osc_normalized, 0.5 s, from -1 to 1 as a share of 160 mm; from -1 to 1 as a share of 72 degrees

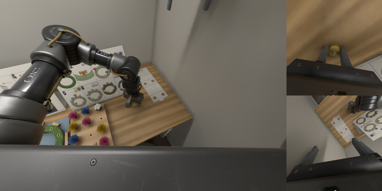R 539 -140 1256, 0 0 -100, 0 100 0, 110. L 424 60 798, 0 0 -100, 43 90 0, 36. Base. Camera 121 1 1351, 55 1 -83, 1 -100 0

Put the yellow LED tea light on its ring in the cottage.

[0.000, 0.000, 0.000, 0.000, 0.000, 0.000, -1.00, 0.293, -0.282, 0.183, -0.002, 0.000, -0.588, 0.39, 0.000, 0.000, 0.000]
